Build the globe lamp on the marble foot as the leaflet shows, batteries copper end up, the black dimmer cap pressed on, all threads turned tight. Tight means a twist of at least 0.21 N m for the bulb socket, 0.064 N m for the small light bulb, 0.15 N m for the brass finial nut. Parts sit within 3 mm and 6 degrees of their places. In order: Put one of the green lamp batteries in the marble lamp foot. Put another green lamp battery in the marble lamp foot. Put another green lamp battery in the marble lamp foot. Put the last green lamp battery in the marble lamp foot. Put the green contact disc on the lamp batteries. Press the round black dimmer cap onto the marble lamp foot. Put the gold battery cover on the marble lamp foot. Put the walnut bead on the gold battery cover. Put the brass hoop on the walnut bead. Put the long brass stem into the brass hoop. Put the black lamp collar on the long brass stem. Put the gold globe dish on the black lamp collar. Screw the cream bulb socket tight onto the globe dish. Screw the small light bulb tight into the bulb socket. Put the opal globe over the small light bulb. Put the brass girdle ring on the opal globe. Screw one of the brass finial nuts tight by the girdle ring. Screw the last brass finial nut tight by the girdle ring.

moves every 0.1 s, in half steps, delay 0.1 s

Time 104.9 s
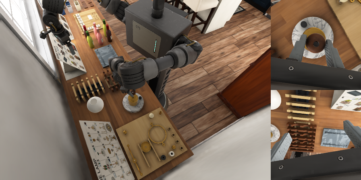C560 R394667422500600500428500569110e403588482 L498725372539591490469503405039e498622339

L502548500496500501500
L500562500496500501500e482546513
L500568500e482550513
L500560500
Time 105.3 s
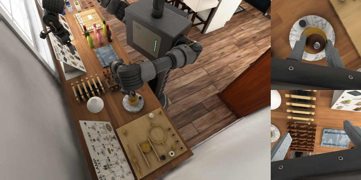C560 R394667422500600500428500569110e403588482 L498733372539591488469500405039e495629341

L500542500
L500528500500500500511
L500514500
L500506500
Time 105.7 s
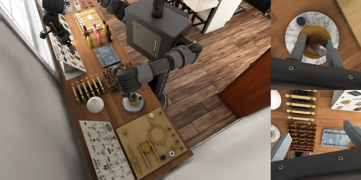C560 R394667421500600500428500569110e403588482 L498742372539591487469500405039e493637342

hold
hold
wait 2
L492492502
L483480506
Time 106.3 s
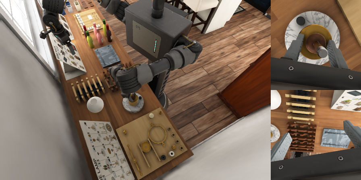C560 R394667422500600500428500569110e403588482 L498743372540591488469500405050e493638342

L465458510
L452442507500502502490
L462442478501504506500
L480456445502506508500
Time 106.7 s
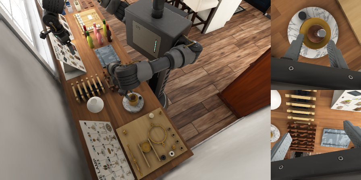C560 R394667421500600500428500569110e403588482 L493738373539591488469500405050e492632345

L510480413504508509500e549460439
L531502398505508511500
L544516393505508511500
L544518395505508511500e583508408
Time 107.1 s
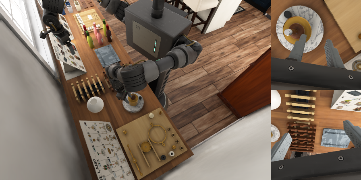C560 R394668422500600500428500569110e403588482 L491731359533594488464501407040e500624335

L540516395505510511500e591516410
L538516392505510511500e599518414
L533518391505508511500e599526424
L528518388503508512500e601522432
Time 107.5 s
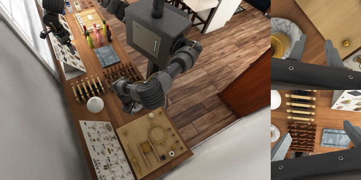C560 R394668422500600500428500569110e403588482 L499734338525596490458501409040e518627317

L522518388503510512500e595528444
L514516388505510511500e590530454
L508516389505508511500e578524465
L502518388505508511500e564532474
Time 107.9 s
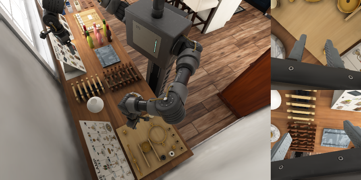C560 R394667421500600500428500569110e403588482 L504738315517598492453501412040e537632305

L495518388505510511500e545532483
L489516387505510511500
L487516386505510511500
L485518388505508511500e499536496
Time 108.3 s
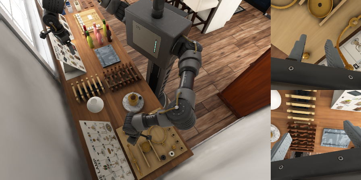C560 R394667421500600500428500569110e403588482 L503741293509599496447501415040e547638301

L484520393505508511500
L484526401505508511500
L486538427502506508500e464560515
L492548457501504504500e465560519
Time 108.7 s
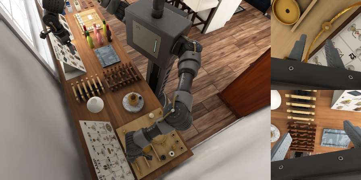C560 R394667421500600500428500569110e403588482 L500746271502600500443501418040e544645301

L494542483
L495528495
L496514501
L499506502
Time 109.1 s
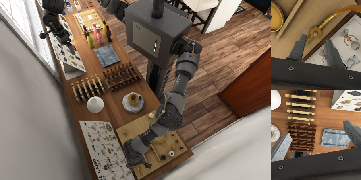C560 R394667421500600500428500569110e403588482 L499753265500600501441501419040e538654304

hold
hold
hold
L500512500
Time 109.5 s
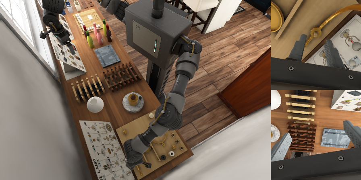C560 R394667421500600500428500569110e403588482 L499754266500600500441500419040e538655304

L500528500
L500546500
L500554498
L500548500
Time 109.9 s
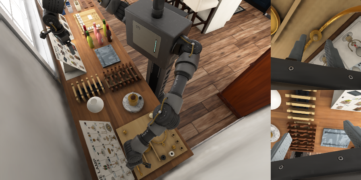C560 R394667422500600500428500569110e403588482 L499761265500600500441501419040e536659306

L500534500
L500516500
hold
hold
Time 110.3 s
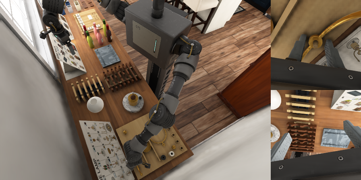C560 R394667422500600500428500569110e403588482 L499767265500600500441500419040e533666309

L500500502500500502460
hold
L502500500
hold
hold
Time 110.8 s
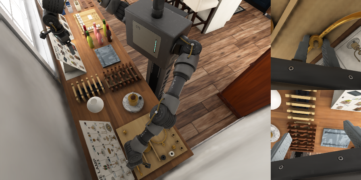C560 R394667421500600500428500569110e403588482 L499767266499600500441500419028e534666309

hold
L500488500
L500474500
L500450500
L497436503
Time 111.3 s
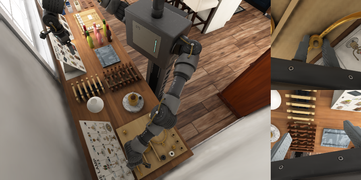C560 R394668421500600500428500569110e403588482 L499766266500600500441500419028e535664308

L482434519
L467446541
L472456571500500498500
L486458594
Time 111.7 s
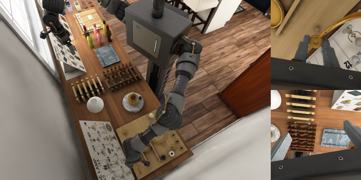C560 R394667421500600500428500569110e403588482 L496753269499600500441500419028e539654304

L499458605e547456480
L504458610
L504460610
L502460611
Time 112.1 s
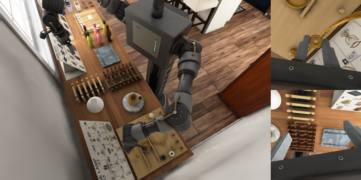C560 R394667421500600500428500569110e403588482 L495745288500600499441499419028e547646301

L500460611
L500460609
L502462609e484478504
L504462608e477474506
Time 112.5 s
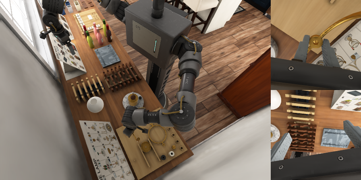C560 R394668421500600500428500569110e403588482 L495737310500600499441499419028e549642300

L502460611e465464510
L502460611502500500500e455456517
L502462611e444458524
L503462613e439466527
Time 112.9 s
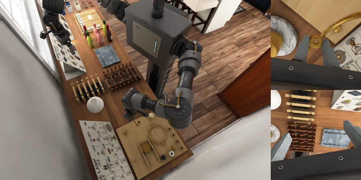C560 R394668421500600500428500569110e403588482 L496729331499600499441499419028e543635302

L501462613e432456533
L502462609e425446545
L501462605e424446551
L502466602e425458555
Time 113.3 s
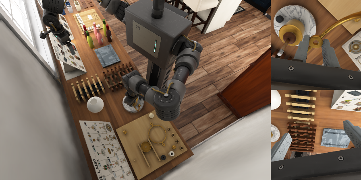C560 R394667421500600500428500569110e403588482 L496722353499600499441499419028e529627309

L503476588
L502488567502500500500
L501506539
L500514516
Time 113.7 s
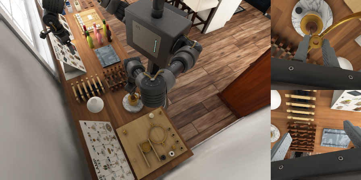C560 R394667422500600500428500569110e403588482 L497717370499600499441499419028e516621319

L501512504
hold
hold
hold
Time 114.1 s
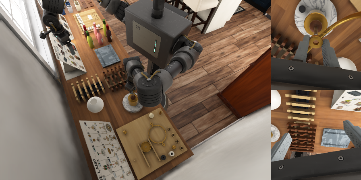C560 R394667421500600500428500569110e403588482 L497719372499600500442500419028e514623321

L500500500
L500504500498500500500
L500508500497500503500
L500508500497500503500
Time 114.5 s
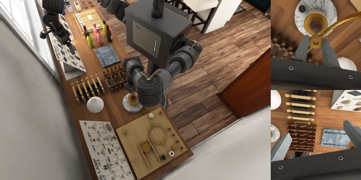C560 R394667422500600500428500569110e403588482 L497719372499600500442499419028e514623321

L500508502497500503500
L500510502
L502510500496500501500
L502510500496500501500
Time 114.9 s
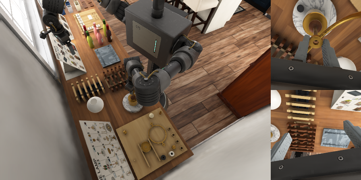C560 R394667422500600500428500569110e403588482 L496721373497600498442497419028e512625322

L500510500
L500510502
L500510502
L500510500
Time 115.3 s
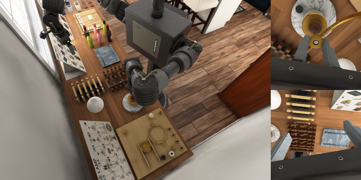C560 R394667422500600500428500569110e403588482 L497724372497600496442495419028e510627323

L500510500
L500510500504500499500
hold
L500504500
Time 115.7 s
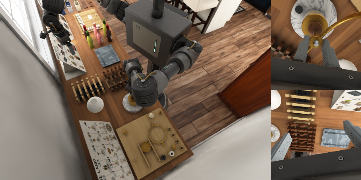C560 R394667422500600500428500569110e403588482 L496726372497600497441496419028e510629322

hold
hold
hold
L502510500503500497500
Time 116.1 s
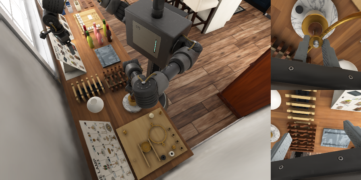C560 R394667421500600500428500569110e403588482 L496726372497600498441497419028e511630322

L500526500505500497500
L500544500
L500554500502500500500
L500546500
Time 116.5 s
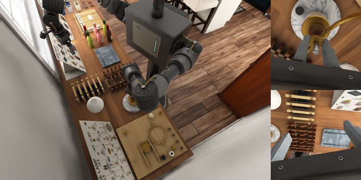C560 R394667421500600500428500569110e403588482 L496733372499600500441500419028e512635320

L500532500500500500510
L500516500
hold
hold
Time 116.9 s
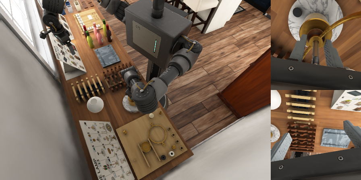C560 R394667422500600500428500569110e403588482 L496739372499600500441500419038e511642320

hold
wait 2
L500488500
L500470500e500464500
L500440500
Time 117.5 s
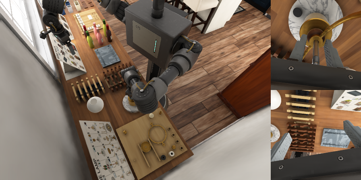C560 R394667421500600500428500569110e403588482 L496737372499600500441500419038e511642320

L500414500
L502394500
L502384500
L507384488500496498500
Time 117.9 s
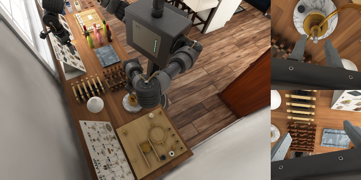C560 R394668422500600500428500569110e402588482 L496720372499600500441499419038e513627320

L513390470499492496500e567398488
L525410440499484494500e590420472
L537434415499476494500e606446462
L545454398498470492500e611466457
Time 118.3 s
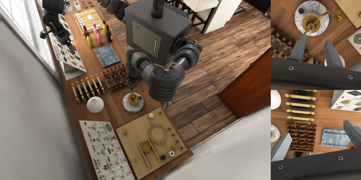C560 R394668422500600500428500569110e403588482 L500700364501600499448500415038e525607318

L550468393498468492500e610464469
L557486396498466490500e603476473
L566502400496464491500e596498471
L574526414496462491500e582528466
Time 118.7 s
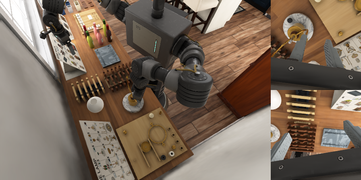C560 R394667421500600500428500569110e403588482 L510695344507600499468501405038e547601311

L580548429498462490500e572544466
L583570445498466490500
L583580459500468490500
L581584468500468490500
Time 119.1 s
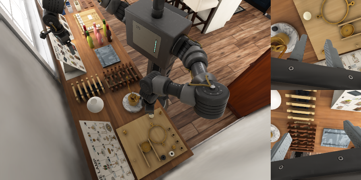C560 R394667421500600500428500569110e403588482 L526705330513599500493501400038e563608304

L577586471498470492500
L578588475498472492500
L575590480499476494500e551568488
L571592487499482496500e551570490
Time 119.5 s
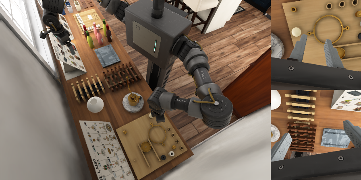C560 R394667422500600500428500569110e403588482 L541722324519598503513501401038e574623299

L565592497500488498500e546576495
L552580504500494498500e534562496
L541568507
L524544505
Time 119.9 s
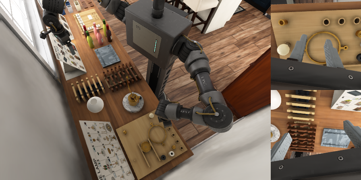C560 R394667421500600500428500569110e403588482 L553740324520598505521501402038e583637297

L515530504
L507512502
hold
hold
